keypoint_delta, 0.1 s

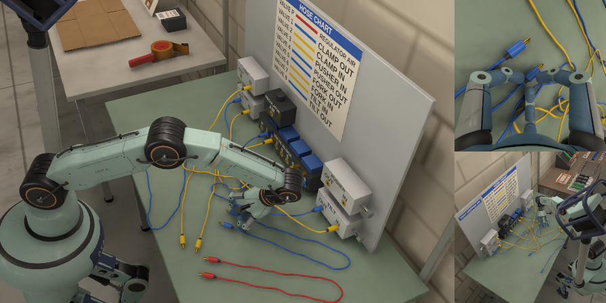R 30 1088 847, -53 81 25, 1 -30 96, 22, tips 0 -19 132, 17 9 133, -17 9 132. Base. Camera 1105, 0 70 72, 100 0 0

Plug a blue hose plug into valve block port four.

R500506500500501496500499504t500501500i500500500m500500500 B500500500
